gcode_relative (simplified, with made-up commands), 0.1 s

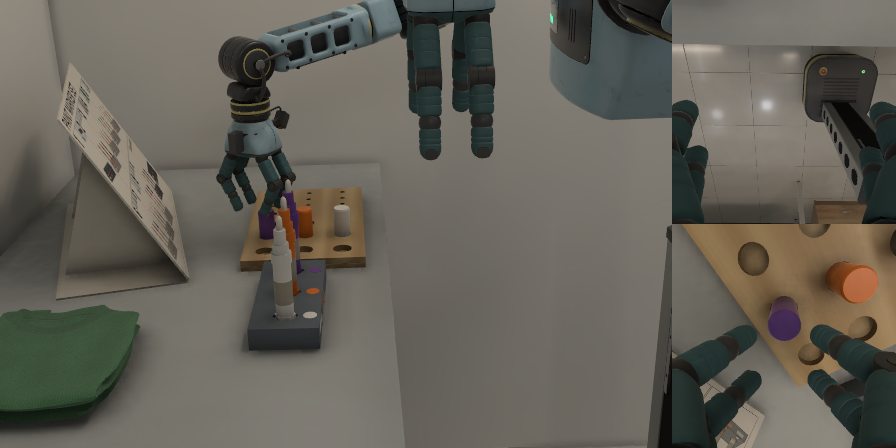R 524 -271 85, 0 0 -100, -87 49 0, 35, tips 19 -26 131, 19 26 131, -19 26 131, -19 -25 131. L 292 361 377, 0 0 -100, 0 -100 0, 112, tips 19 66 131, 19 -66 131, -19 -66 131, -19 66 131. Base. Camera 362 1048 560, 3 -93 -37, -100 -2 -4

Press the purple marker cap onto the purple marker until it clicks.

T1 G91 G1 X-0.8 Y0.0 Z-5.4 A0.0 B0.0 C0.0 S35.0
